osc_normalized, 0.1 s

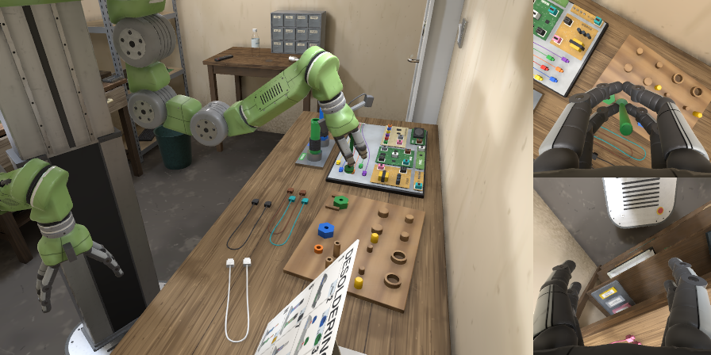R 272 -146 841, 0 0 -100, 9 100 0, 126, tips 18 -74 147, 18 74 147, -18 74 147, -18 -74 147. L 514 493 992, 26 34 -90, 80 -60 1, 0, tips 19 7 146, 18 -7 146, -18 -10 146, -18 11 146. Base. Camera 959 -232 1427, -63 58 -51, 69 72 -3

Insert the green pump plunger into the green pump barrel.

[0.000, 0.000, 0.000, 0.000, 0.000, 0.000, -1.00, 0.000, 0.000, 0.000, 0.000, 0.000, 0.000, 0.000, 0.000, 0.000, 0.000, 0.000, 0.000, -0.117, 0.081, 0.035, 0.002, 0.001, 0.058, 1.00, 0.000, 0.000, 0.000, 0.000, 0.000, 0.000, 0.000, 0.000, 0.000, 0.000, 0.000, 0.000, 0.000, 0.000, 0.000]
